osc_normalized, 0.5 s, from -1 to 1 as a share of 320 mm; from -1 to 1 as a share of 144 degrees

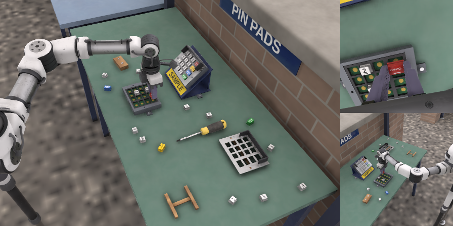R 723 314 58, 1 0 -100, 17 -99 1, 25. Base. Camera 572 -576 913, 16 66 -73, 97 -23 1

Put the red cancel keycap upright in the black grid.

[0.004, 0.002, -0.064, 0.000, 0.000, 0.000, 0.65, 0.000, 0.000, 0.000]
